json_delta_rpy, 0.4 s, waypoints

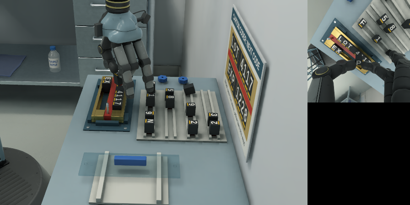R 644 206 104, -1 -1 -100, 98 -20 -1, 12, tips 0 -19 158, 30 96 175, 0 17 160, -30 94 176. Base. Camera 1296 -446 572, -54 66 -52, 77 64 2

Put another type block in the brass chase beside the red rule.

{"arm": {"position": {"x": -26.7, "y": -35.6, "z": -10.9}, "rotation": {"roll": -3.3, "pitch": 0.1, "yaw": -37.7}, "grip": 0.00, "thumb": {"thumb_x": 0.0, "thumb_y": 4.2, "thumb_z": -2.3}, "index": {"index_x": 0.0, "index_y": -1.2, "index_z": 0.5}, "middle": {"middle_x": 0.0, "middle_y": -7.5, "middle_z": -3.6}, "ring": {"ring_x": 0.0, "ring_y": -0.2, "ring_z": 0.2}}, "base": {"forward": 0.2, "left": 0.0, "turn_left": 0.0}}
